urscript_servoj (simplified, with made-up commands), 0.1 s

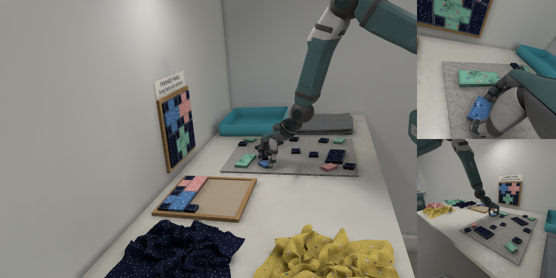R joints 43 49 113 -22 29, 491 -365 24, 29 13 -95, 41 -91 0, 29, tips 15 16 125, 15 76 126, 6 44 72. Torso joints 664. Base. Camera 685 837 518, 0 -95 -30, -99 3 -10
servoj([0.7544, 0.8551, 1.9639, -0.3891, 0.4978])
rq_move(178)
set_thumb([0.015, 0.016, 0.125])
set_index([0.015, 0.076, 0.126])
set_middle([0.006, 0.044, 0.072])
set_torso([0.664])
set_base([0.000, 0.000, 0.0000])

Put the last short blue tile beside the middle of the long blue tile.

servoj([0.7614, 0.8686, 1.9989, -0.4852, 0.6543])
rq_move(187)
set_thumb([0.015, 0.017, 0.125])
set_index([0.015, 0.074, 0.125])
set_base([0.000, 0.000, -0.0004])
